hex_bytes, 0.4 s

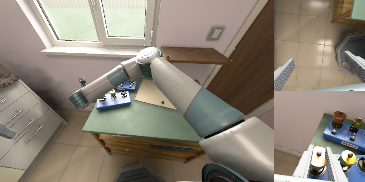R -264 450 473, -8 58 81, 99 0 10, 30. L -503 325 113, 0 100 0, 99 0 17, 128. Base. Head -10 43. Camera 1350, 0 69 73, 100 0 0

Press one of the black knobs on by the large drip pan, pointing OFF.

9649CA6C38407877D8C43800800800800800800000800800800800800
